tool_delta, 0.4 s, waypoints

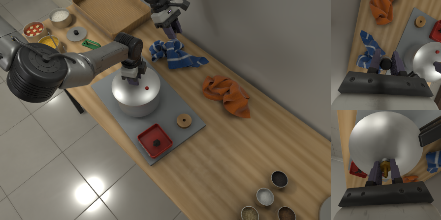R -131 792 563, 0 100 -1, 22 1 97, 23. L 20 732 733, 42 84 -35, -63 0 -77, 27. Base. Camera 959, -2 88 47, 100 2 0

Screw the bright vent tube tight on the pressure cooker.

R500501500500501604477 L500500500500499501473 B500500500
